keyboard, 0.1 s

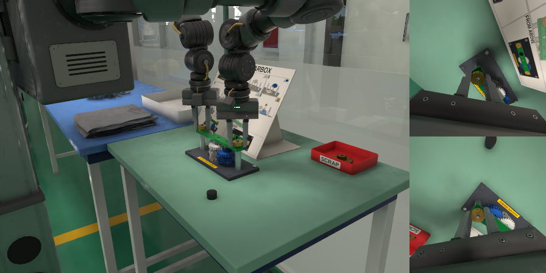R 78 325 857, 0 100 0, -99 0 11, 28. L -23 323 1019, 0 100 0, 97 0 -24, 28. Base. Camera 1220, -2 33 94, 100 5 0

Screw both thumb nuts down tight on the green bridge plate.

R> e7 z10 L> e6 z10
